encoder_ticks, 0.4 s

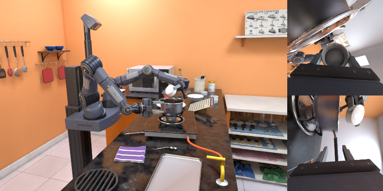R joints 40 33 19 119 -64 -51 -93, 556 -222 1049, 86 51 -7, -1 15 99, 48. L joints -4 71 10 38 55 94 41, 592 -74 1121, -36 -93 -6, 75 -33 57, 73. Torso joints 545. Base. Camera 747 -1455 1430, -23 94 -24, 97 24 -1
2505,2422,2270,3399,1315,1463,985,48,2002,2850,2163,2482,2673,3117,2514,73,545,0,0,2048

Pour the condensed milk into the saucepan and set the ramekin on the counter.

2505,2423,2270,3399,1315,1463,985,48,1952,2770,2107,2556,2587,3044,2442,67,545,0,0,2048
